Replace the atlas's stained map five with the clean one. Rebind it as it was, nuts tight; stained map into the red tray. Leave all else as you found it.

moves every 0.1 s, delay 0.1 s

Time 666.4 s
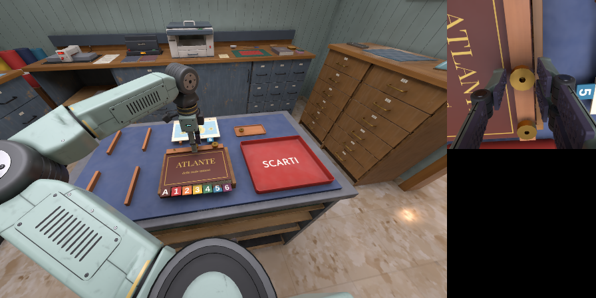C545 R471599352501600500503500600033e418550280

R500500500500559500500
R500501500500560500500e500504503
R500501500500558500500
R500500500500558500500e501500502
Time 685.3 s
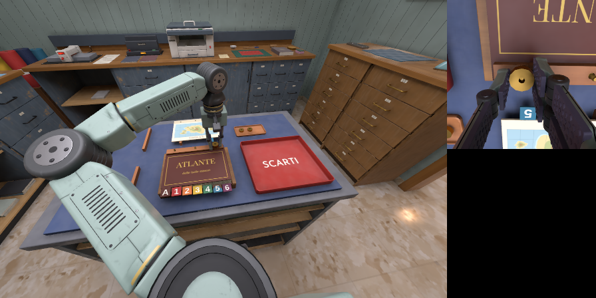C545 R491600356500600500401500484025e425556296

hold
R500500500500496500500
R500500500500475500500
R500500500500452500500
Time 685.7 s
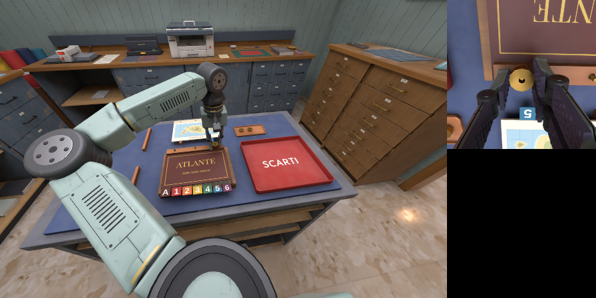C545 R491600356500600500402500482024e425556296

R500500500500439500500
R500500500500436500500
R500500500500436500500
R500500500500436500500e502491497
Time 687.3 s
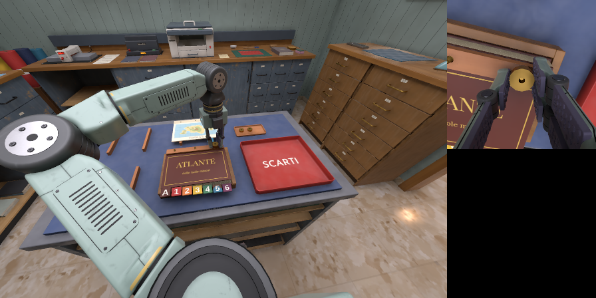C545 R491600356500600500588500548024e427547292

R500500500500436500500e501498500
R501500500500437500500e500502501
R501500500500436500500
R501500500500441500500e503488496
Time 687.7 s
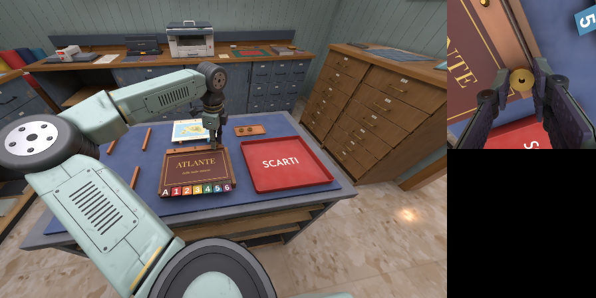C545 R491600355500600500516500599024e427547292

R500500500500461500500
R500500500500485500500
hold
hold
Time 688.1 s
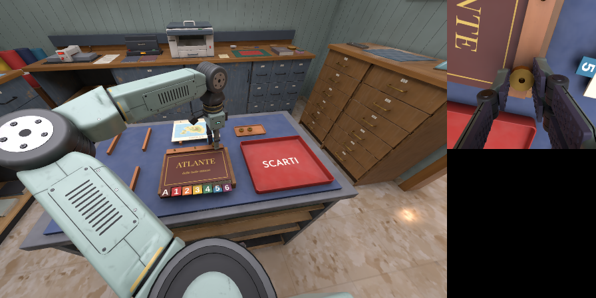C545 R491600355500600500461500592024e427543291

R500500500500500500510
R500500500500500500509
hold
hold
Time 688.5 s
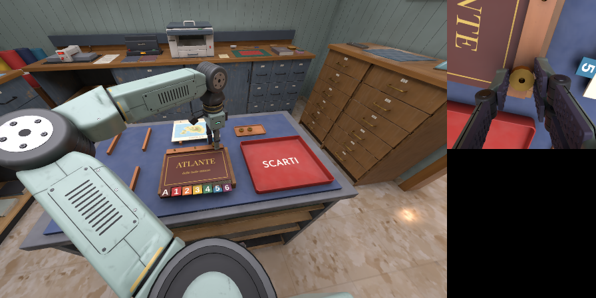C545 R491600355500600500461500592030e427543291

R500500500500504500500
R500500500500525500500
R500500500500548500500
R500500500500561500500
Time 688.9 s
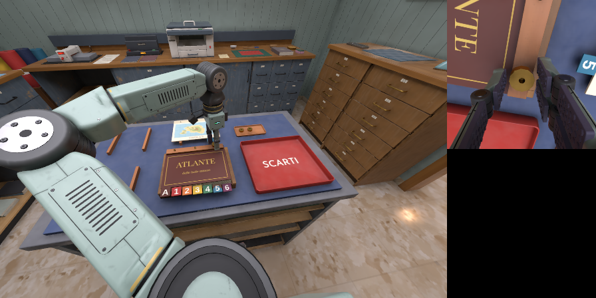C545 R491600355500600500473500596033e427544291

R500500500500563500500
R500500500500563500500e497523509
R500501500500563500500
R500501501500564500500e500509504
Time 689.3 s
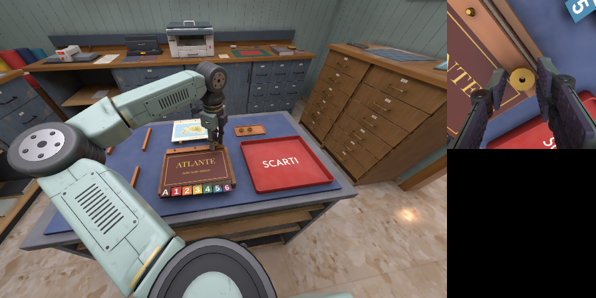C545 R491600355500600500556500583033e426553294

R500500500500564500500e501501501
R500499500500564500500e501498500
R500500500500563500500e500499500
R500500501500564500500
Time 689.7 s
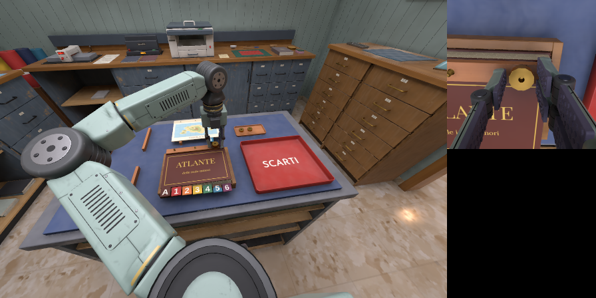C545 R491600355500600500600500507033e425555295

R500500500500565500500e500499500
R500500500500563500500
R500500500500564500500e500496498
R500501500500563499500e500499499
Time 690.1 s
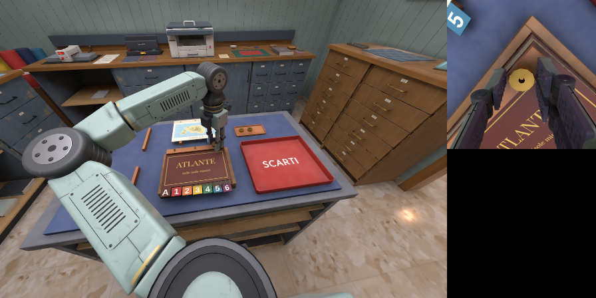C545 R491600356499600500567500426033e426556296

R500500500500564500500
R500500500500564500500e500500500
R501500500500563500500
R500500500500563500500e500495498
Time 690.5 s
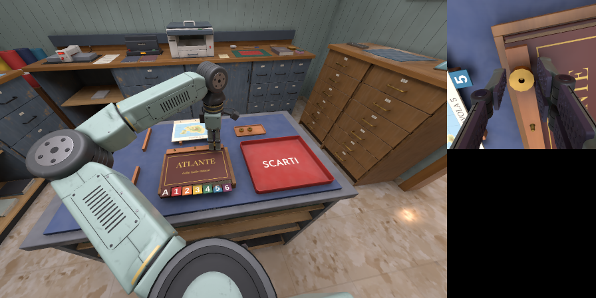C545 R491600356500600500484500401033e426556296

R500500500500564499500e500498499
R499500500500563500500e500498499
R500500500500560500482e500498499
R500500500500539500500
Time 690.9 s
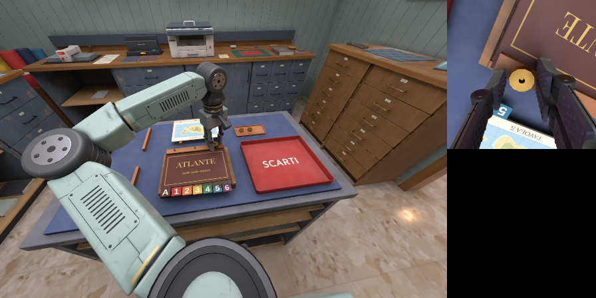C545 R491600356500600500413500450033e425556295

R500500500500516500500
hold
hold
hold
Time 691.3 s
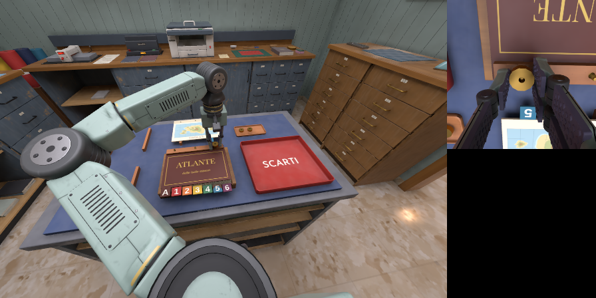C545 R491600356500600500401500484025e425555295

R500500499500496500500
R500500500500475500500
R500500500499452500500
R500500500499439500500
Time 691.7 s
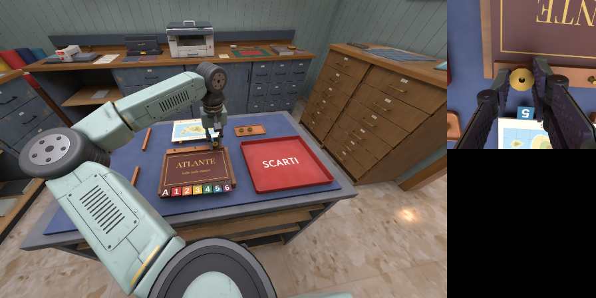C545 R491600356500600501404501471024e425554295

R500500500500438501500e505475492
R500500500500436501500e503486496
R500500500500437501500e502493498
R500500500500435500500e500501501
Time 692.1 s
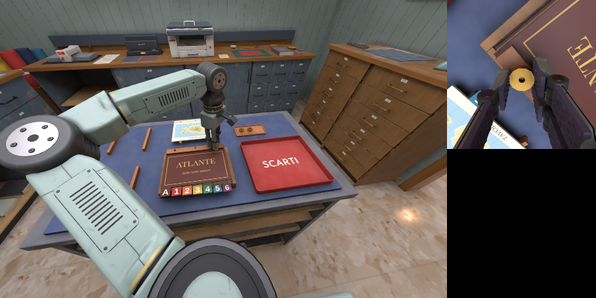C545 R491600356500600501460501408024e427547292

R500500500500435500500e501498500
R500500500500437500500e500502501
R500500500500436500500e501499500
R500500500500436500500e500502501
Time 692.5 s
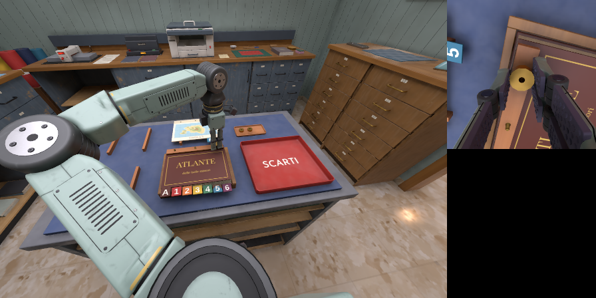C545 R491600356500600500548501412024e427547292

R500500500500436500500e501498500
R500500500500436500500e501498500
R500500500500435500500e501498500
R500500500500437500500e500500500
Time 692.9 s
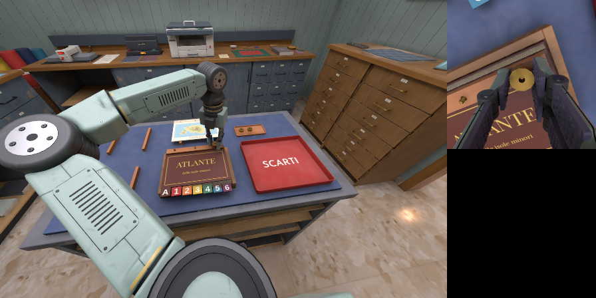C545 R491600355500600500599500483024e427546292

R500500500500437500500e500500500
R500500500500436500500e500500500
R500500500500435500500e500500500
R500500500500437500500e500500500
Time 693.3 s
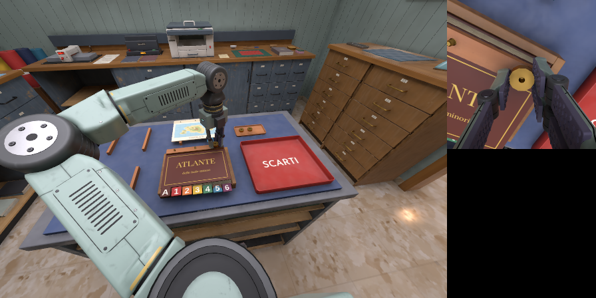C545 R491600355500600500575500567024e427546292

R500500500500437500500e500500500
R500500500500436500500
R500500500500441500500
R500500500500461500500e504487496
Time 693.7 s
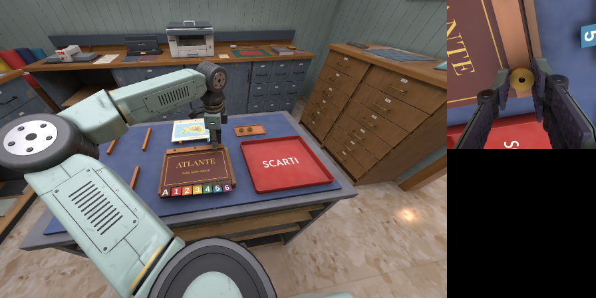C545 R491600355500600500495500600024e427545291

R500500500500483500500
hold
hold
R500500500500501500510
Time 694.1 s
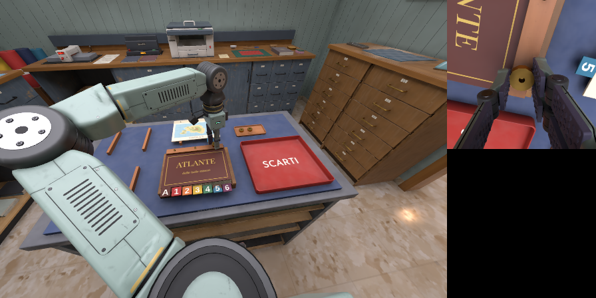C545 R491600355500600500461500592024e428541290

R500500500500501500509
hold
hold
R500500500500503500500
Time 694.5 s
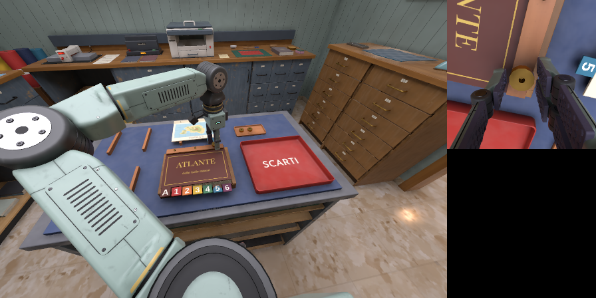C545 R491600355500600500461500592033e428542290

R500500500500522500500
R500500500500544500500
R500500500500556500500
R499500500500559500500e496522508
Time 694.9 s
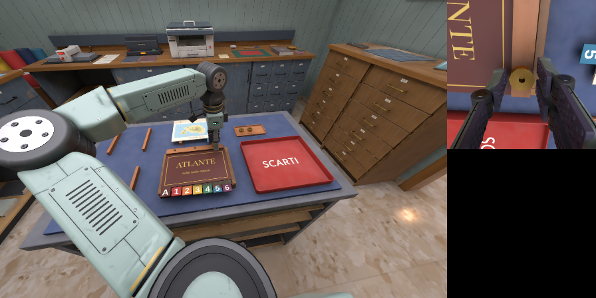C545 R491600355500600500490500599033e427544291

R499500500500558500500
R500500500500557500500
R501500500500557500500
R500500500500559500500e499510504
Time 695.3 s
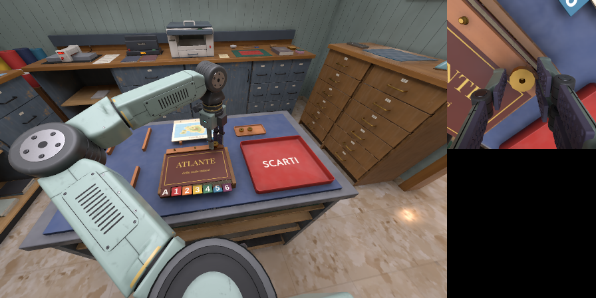C545 R491599355500600500566500575033e426552294

R500500500500559500500e500503502
R500500500500559500500
R500500500500557500500e501498500
R500501501500557500500
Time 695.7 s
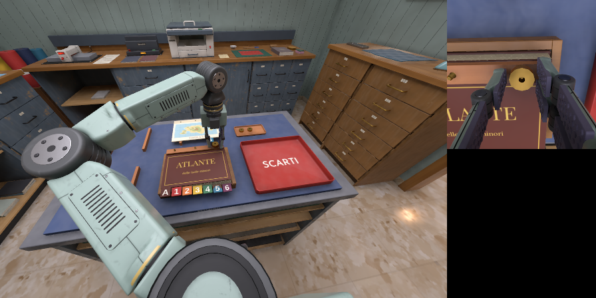C545 R491600355500600500600500502033e425556296

R499500500500558500500e500500500
R500500500500559500500e500497499
R500500500500559500500
R501500500500558500500e500500500
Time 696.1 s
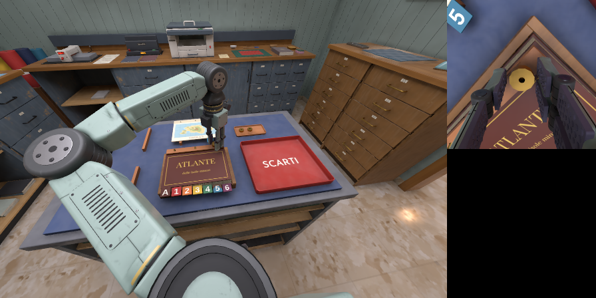C545 R491600355500600500570500429033e426555295

R501500500500558499500e500499499
R500500500500558500500
R500500500500559500500e500500500
R500500501500559500500e500499500
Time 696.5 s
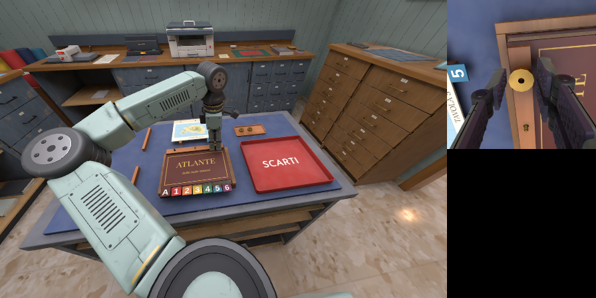C545 R491599356500600500496500400033e425556296

R500500500500557500500e500500500
R500500500500555499482e501496499
R500500500500535500500
R500499500500514500500
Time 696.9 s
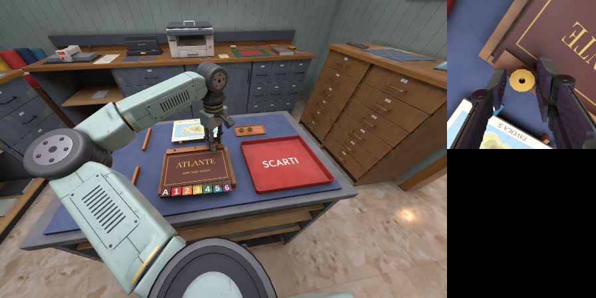C545 R491600356500600500424500434032e426555295

hold
hold
hold
R500500500500496500500
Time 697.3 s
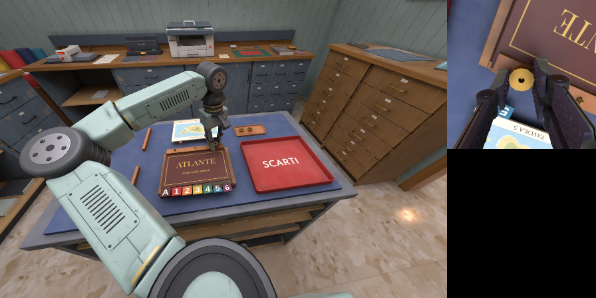C545 R491600356500600500417500444025e426555295

R500500500500477500500
R500500500500456500500
R500500500500444500500
R500500500500442500500
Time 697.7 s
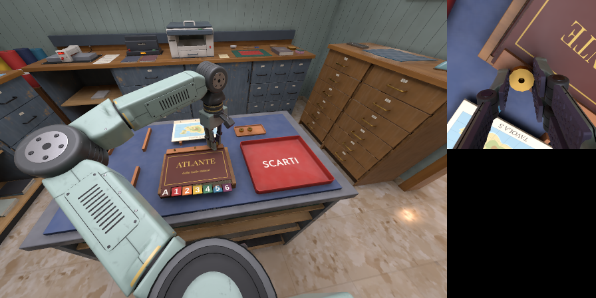C545 R491600356500600500437500422024e426552294

R500500500500441500500
R500500500500441500500e502493498
R500500500500442500500
R500500500500441500500e500503502
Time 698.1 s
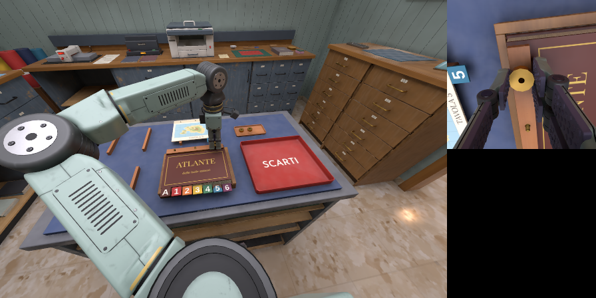C545 R491600356500600500514500401024e427546292

R500500500500443501500e500500501
R500500500500442501500e499506503
R500500500500441500500
R499500500500441500500e500500500
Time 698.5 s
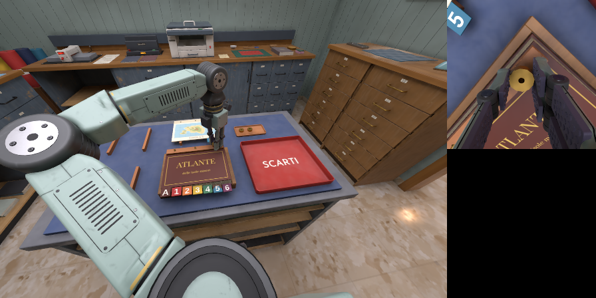C545 R491600356500600500582500442024e427547292

R499500500500442500500e500499499
R500500500500441500500e499504501
R500500499500441500500e500501500
R500500499500441500500e501498500
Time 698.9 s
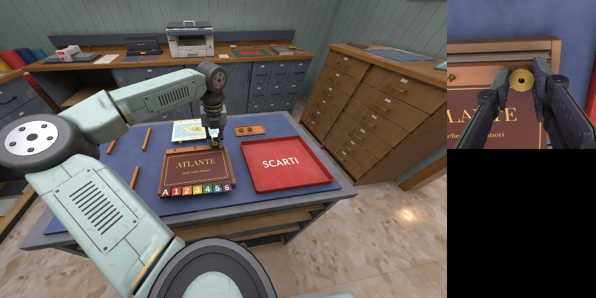C545 R491600356500600500598500521024e427546292

R500500499499442500500e500500500
R500499499499443500500e501496499
R500499499499441500500e500501501
R500498499499442501500e501497500
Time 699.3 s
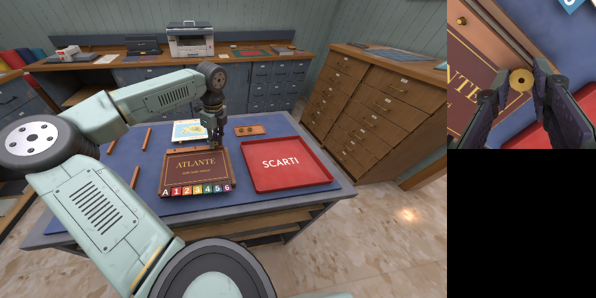C545 R491600355500600500551500586024e427546292

R500497500499441501500
R500497500500445500500
R500498500501463500500
hold
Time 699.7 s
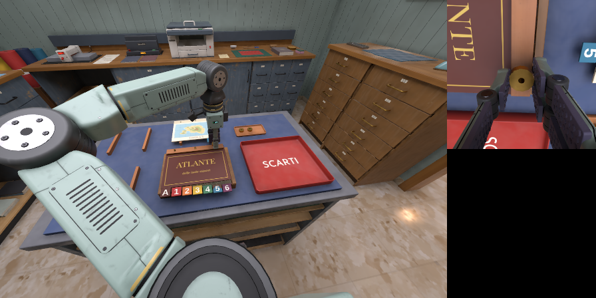C545 R491599355500600500473500596024e428542291

hold
hold
R501494500e500502501
R502487501500501500500e500507505
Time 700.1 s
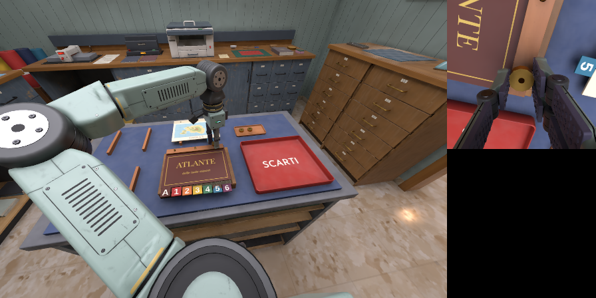C545 R491599355500600500461500592024e428540290

R507484506499509500500e503513514
R513485513499519500500e510512522
R525490524500536500500e520512533
R535495532501549500500e530513541
